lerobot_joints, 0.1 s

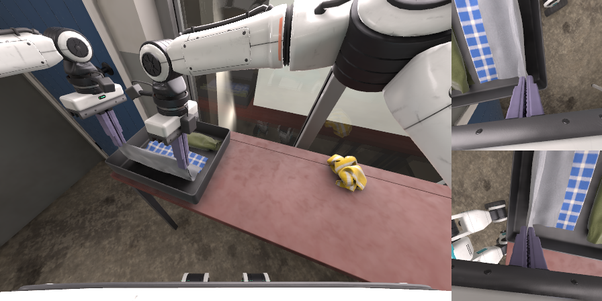R joints 112 -11 -111 68 129 -76 0, 408 122 928, -14 5 -99, 92 -36 -15, 2. L joints 109 49 -111 80 105 -94 -83, 495 347 929, -14 5 -99, -92 36 15, 2. Torso joints 314. Base. Head 0 49. Camera 148 0 1280, 66 0 -75, 0 -100 0
{"right_j1.pos": 112.0, "right_j2.pos": -10.8, "right_j3.pos": -111.1, "right_j4.pos": 68.1, "right_j5.pos": 128.9, "right_j6.pos": -76.3, "right_j7.pos": 0.4, "right_grip.pos": 2, "left_j1.pos": 109.0, "left_j2.pos": 48.8, "left_j3.pos": -111.1, "left_j4.pos": 80.3, "left_j5.pos": 104.8, "left_j6.pos": -94.1, "left_j7.pos": -82.6, "left_grip.pos": 2, "t1.pos": 313.9, "forward.pos": 0.0, "left.pos": 0.0, "turn_left.pos": 0.0, "pan.pos": -0.1, "tilt.pos": 48.8}

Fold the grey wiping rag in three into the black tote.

{"right_j1.pos": 110.4, "right_j2.pos": -11.0, "right_j3.pos": -110.9, "right_j4.pos": 69.8, "right_j5.pos": 128.7, "right_j6.pos": -74.8, "right_j7.pos": 1.8, "right_grip.pos": 0, "left_j1.pos": 108.0, "left_j2.pos": 50.6, "left_j3.pos": -111.6, "left_j4.pos": 83.0, "left_j5.pos": 104.0, "left_j6.pos": -93.7, "left_j7.pos": -81.8, "left_grip.pos": 0, "t1.pos": 313.9, "forward.pos": 0.0, "left.pos": -0.1, "turn_left.pos": 0.0, "pan.pos": -0.1, "tilt.pos": 48.8}
